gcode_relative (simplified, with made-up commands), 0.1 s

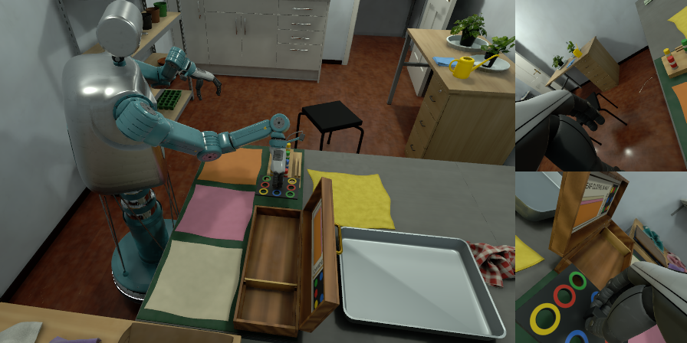R 497 -362 100, 0 0 -100, -58 -82 0, 9, tips 16 35 124, 21 58 124, 4 58 125. L 427 173 227, 9 0 -100, -100 4 -9, 70, tips 15 -4 125, 21 -89 126, 4 -89 125. Base. Camera 32 -1121 927, 34 68 -66, 90 -44 0

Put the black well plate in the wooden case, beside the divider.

T1 G91 G1 X-3.7 Y-4.8 Z0.4 A0.0 B0.0 C0.0 S0.0
T2 G91 G1 X0.0 Y0.0 Z0.0 A0.0 B0.0 C0.0 S70.0
